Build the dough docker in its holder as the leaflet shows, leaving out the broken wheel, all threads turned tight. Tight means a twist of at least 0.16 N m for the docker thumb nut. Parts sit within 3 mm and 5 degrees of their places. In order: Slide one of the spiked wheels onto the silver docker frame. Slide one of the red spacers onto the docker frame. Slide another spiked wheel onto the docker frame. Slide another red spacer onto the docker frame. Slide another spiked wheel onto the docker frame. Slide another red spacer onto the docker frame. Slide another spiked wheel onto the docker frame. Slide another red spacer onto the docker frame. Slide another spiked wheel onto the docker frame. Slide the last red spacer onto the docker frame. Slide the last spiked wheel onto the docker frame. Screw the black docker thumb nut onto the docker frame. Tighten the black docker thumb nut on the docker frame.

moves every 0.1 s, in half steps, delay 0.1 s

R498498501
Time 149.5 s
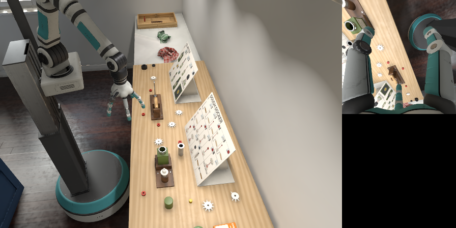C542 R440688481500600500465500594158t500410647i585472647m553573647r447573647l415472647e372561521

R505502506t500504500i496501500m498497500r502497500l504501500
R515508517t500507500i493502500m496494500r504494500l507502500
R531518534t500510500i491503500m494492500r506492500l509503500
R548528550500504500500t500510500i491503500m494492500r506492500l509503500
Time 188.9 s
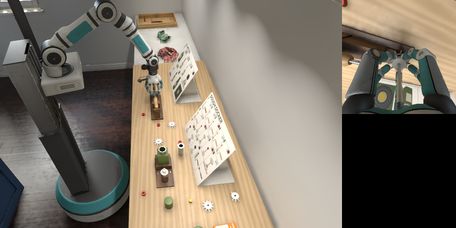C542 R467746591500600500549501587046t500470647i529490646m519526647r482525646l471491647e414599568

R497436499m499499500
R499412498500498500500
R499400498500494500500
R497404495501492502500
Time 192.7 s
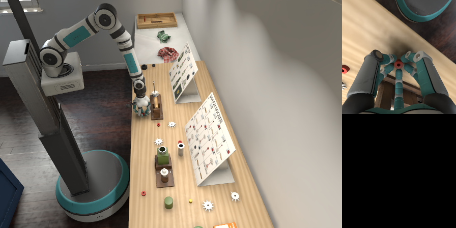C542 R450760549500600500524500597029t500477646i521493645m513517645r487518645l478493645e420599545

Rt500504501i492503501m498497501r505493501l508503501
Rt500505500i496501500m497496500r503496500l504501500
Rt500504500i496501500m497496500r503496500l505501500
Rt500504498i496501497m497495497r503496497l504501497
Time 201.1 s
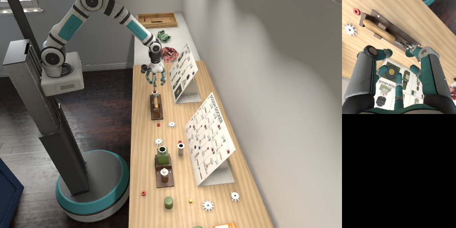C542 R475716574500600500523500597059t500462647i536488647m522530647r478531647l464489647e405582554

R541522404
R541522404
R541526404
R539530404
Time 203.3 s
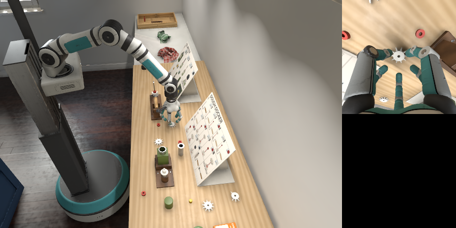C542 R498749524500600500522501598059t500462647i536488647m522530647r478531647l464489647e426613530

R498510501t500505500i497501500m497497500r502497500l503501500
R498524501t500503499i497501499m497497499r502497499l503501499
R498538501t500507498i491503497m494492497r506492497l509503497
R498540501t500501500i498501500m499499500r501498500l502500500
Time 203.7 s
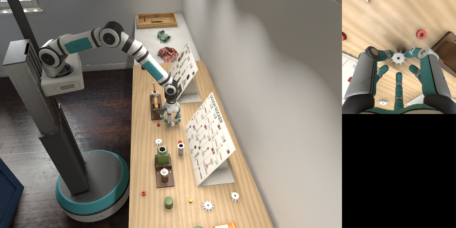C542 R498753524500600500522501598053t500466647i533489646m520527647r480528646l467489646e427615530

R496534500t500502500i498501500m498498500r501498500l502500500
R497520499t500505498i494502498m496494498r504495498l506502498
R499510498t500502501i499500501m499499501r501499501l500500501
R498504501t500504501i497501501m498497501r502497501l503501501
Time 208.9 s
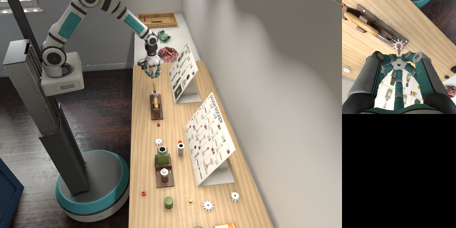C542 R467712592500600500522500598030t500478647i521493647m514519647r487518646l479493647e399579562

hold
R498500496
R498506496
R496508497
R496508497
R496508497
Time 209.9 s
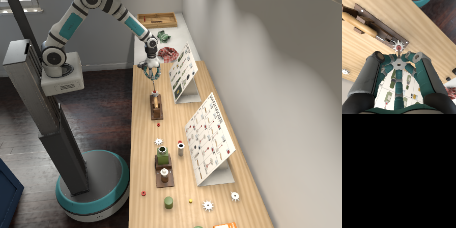C542 R467716591500600500522500598030t500478647i521493647m514519647r487518646l479493647e401580563

R498510496
R499510498
R499508498
R499508498
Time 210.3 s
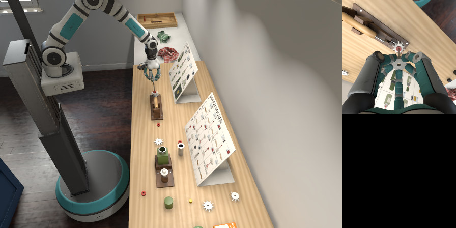C542 R467718591499600500522500598030t500478647i521493647m514519647r487518646l479493647e402582563

R499510498
R499510498
R498508496
R496508497
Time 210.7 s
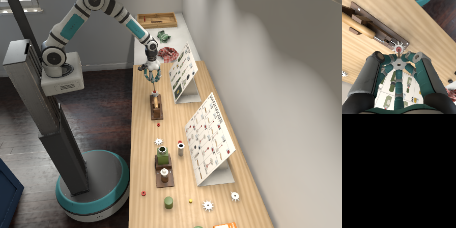C542 R467720592500600500522500598030t500478647i521493647m514519647r487518646l479493647e403583564

R496510497
R499508498
hold
hold
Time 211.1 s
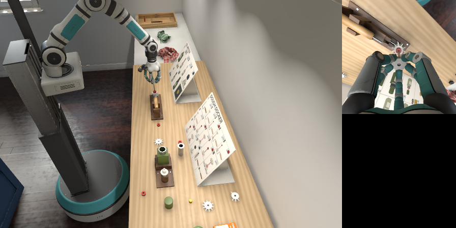C542 R467723592500600500522500598030t500478647i521493647m514519647r487518646l479493647e404584564

hold
R498510496
R498526496
R499546498
R499558498
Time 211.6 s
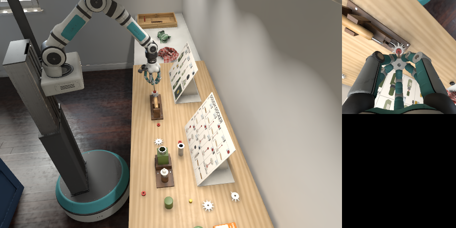C542 R467725591500600500522500598030t500478647i521493647m514519647r487518646l479493647e405586565

R499560498
R501554497t500511494i486503493m492488493r507490494l513504493
R498540496t500504498i495501498m497496498r502496498l505501498
R498524496t500499500i501500500m500501500r500501500l499500500
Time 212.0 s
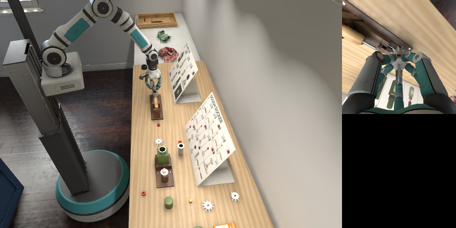C542 R467738592499600500522501598030t500478647i521493647m514519647r487518646l478493647e411594567

R499510498
Rt500499500i501500500m501500500r500501500
Rt500499500m501500500r499501500l499500500
Rt500497500i503499500m502502500r498502500l497499500
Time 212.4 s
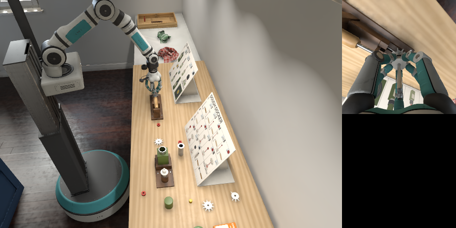C542 R467742592500600500522500598033t500476647i523493647m515521647r486520647l477493647e412596568

Rt500493499i507497499m504505499r495506499l493497499
Rt500492499i508497499m504506499r494507500l492497499
Rt500496499i505498499m502503499r496505500l495498499
R498494496t500501500i500499500m499499500r500500501l500500501
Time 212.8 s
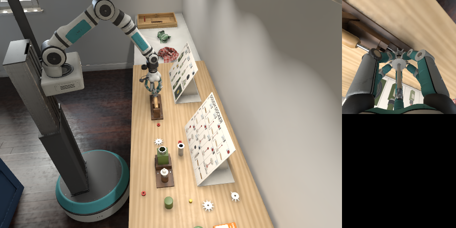C542 R467742592500600500522500598044t500470647i528491646m518525647r482524646l472491646e412596568

R498480496i498500500r502497500
R499460498l503501500
R499432498i499501500
R499410498500496500500
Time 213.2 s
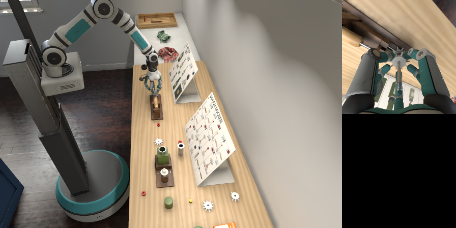C542 R467738591500600500522500598043t500471647i528490646m517524647r482524646l471491647e411593567

R498406496500492500500
R499416489500490500500
R504440465501488502500
R507466439501486502500
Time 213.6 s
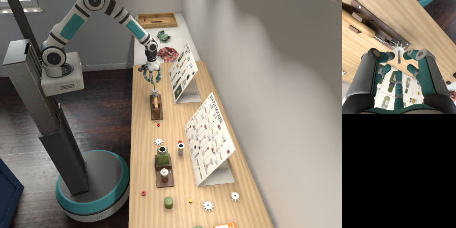C542 R467719591500600500517500599042t500471647i528491646m517524647r483523646l473491646e402582563

R510492413500486500500
R513510397500484500500
R514520392500482500500
R511524391500482500500
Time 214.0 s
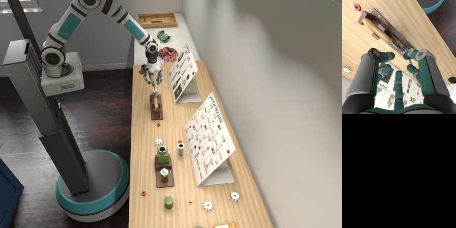C542 R470716574500600500506500600042t500471647i528491646m517524647r483523646l473491646e402579554

R512526393497482499500
R514526392497482499500
R513532395500484500500
R512538397500486500500
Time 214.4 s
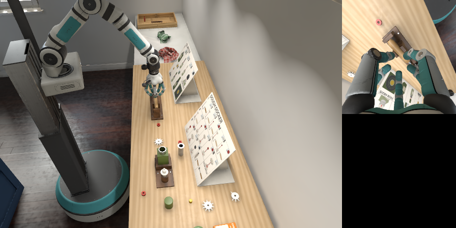C542 R473722551499600500492500600042t500471647i528491646m517524647r483523646l473491646e407582544

R511552405499488498500
R510562413499490498500
R508574432497492499500
R505580454
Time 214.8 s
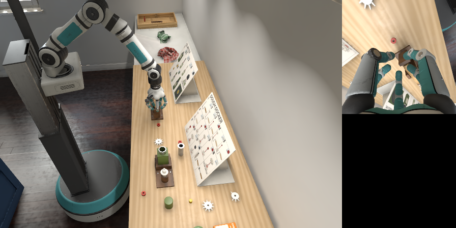C542 R475733530499600501483499598042t500471647i528491646m517524647r483523646l473491646e414590533

R502568475499498498500
R498546490
R497522499
hold
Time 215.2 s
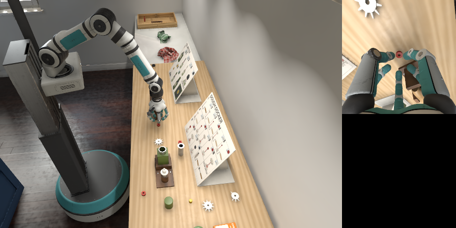C542 R477748523499600500480500598042t500471647i528491646m517524647r483523646l473491646e420600529

R498498501
hold
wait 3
R496498502
hold
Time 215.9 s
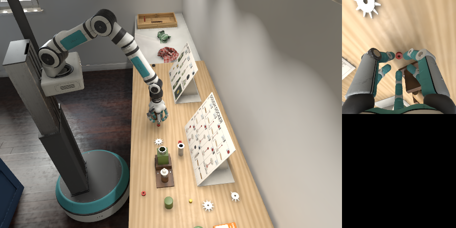C542 R476749523500600500480500598042t500471647i528491646m517524647r483523646l473491646e421601529

R498498501
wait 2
R497512499t500503500i497501500m498497500r502498500l503501500
R497526499t500502499i498500499m499498499r502498499l502501499
R498536501t500505498i493502497m496494497r505494497l507502497
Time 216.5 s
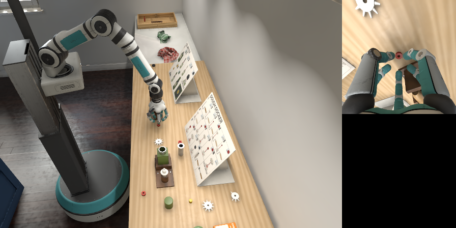C542 R476750524500600500480500598041t500471647i528491646m517523647r483523646l473491646e421601529

R500538500t500502500i498500500m499499500r501499500l502500500
R497532499t500501500i499500500m499499500r501499500l501500500
R497522499t500503499i496501499m497496499r503496499l504501499
R500512500t500501501i500500501m500499501r500500501l500500501
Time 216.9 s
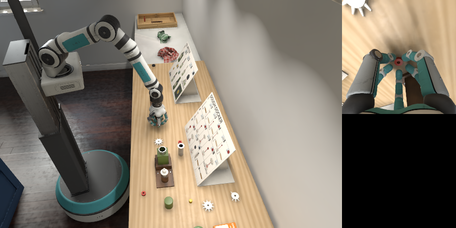C542 R476758524499600500480500598034t500475646i524492645m514520646r485520645l477492645e424608529

R498506501t500504501i497501501m498497501r502498501l503501501
Rt500506502i495502502m497496502r503496502l505502502
Rt500507501i491503501m498497501r505493501l509503501
Rt500505500i496502500m497496500r503496500l504502500
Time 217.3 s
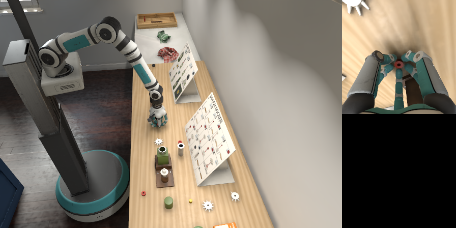C542 R476760524500600500480500598027t500479647i521493646m512517647r487518647l479493647e425609529

Rt500504499i495502499m497496499r503496499l504502499
Rt500504498i495502497m496495497r503495497l505502497
Rt500508496i490503494m494491494r506491494l510503494
R497498499t500510494i487504492m491488492r509488492l514504492
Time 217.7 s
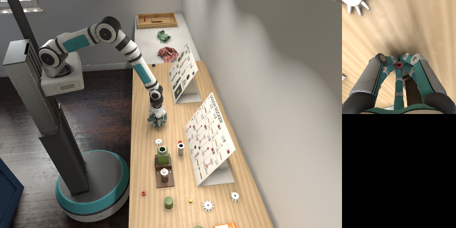C542 R476760524500600500480500598019t500483647i516495647m511515647r490514647l484495647e425609529

R497484499r508489492
R498466501m492489493l512505493
R497440504
R496418511
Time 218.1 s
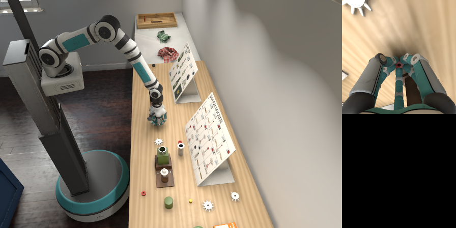C542 R476756524500600500480500598016t500484646i515495646m510514646r491513646l486495646e424606529

R495406522
R493406536
R491412553
R490422564
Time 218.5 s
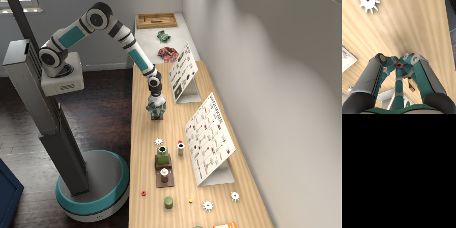C542 R476738528500600500480500598016t500484646i515495646m510514646r491513646l486495646e416592533

R489434576
R488444583
R487454590501500502500m493488492
R484460594
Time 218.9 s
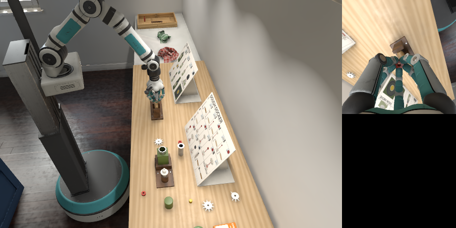C542 R474723544500600500480501598016t500484646i515495646m510514646r491513646l486495646e407582541

R485466595
R485468595
R486474597
R486480597
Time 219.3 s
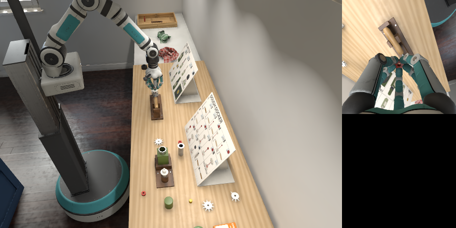C542 R471715565500600499480501598016t500484646i515495646m510514646r491513646l486495646e402578551

R488486592
R486492584
R490498564
R493500541
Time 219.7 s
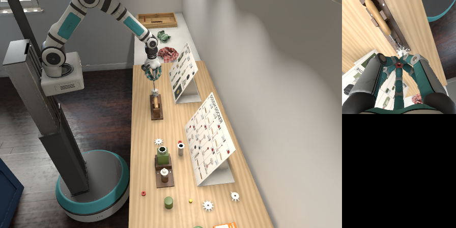C542 R468712586500600499480501598016t500484646i515495646m510514646r491513646l486495646e400578560

R495500518
Ri487503493m493488493r507490494l511506493
hold
hold
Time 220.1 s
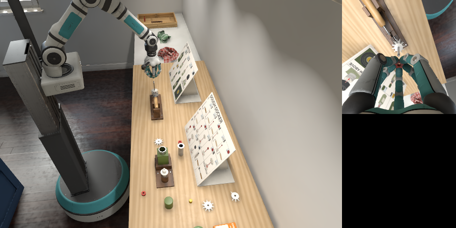C542 R467713592500600500481500598016t500484646i515495646m510513646r491513646l486495646e400579562

hold
hold
R500500496
hold
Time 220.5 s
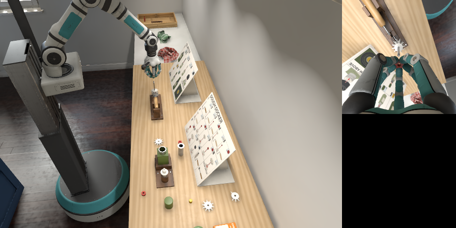C542 R467713592500600500480500598016t500484646i515495646m510514646r491513646l485496646e400579562

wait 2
R498496496
hold
Rm492488492r506489493l511504494
hold
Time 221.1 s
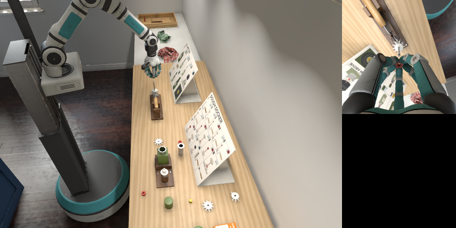C542 R467713592500600500480500598016t500484646i515495646m510514646r491513646l485496646e400579562

hold
R499502498
R499506498
R498508496
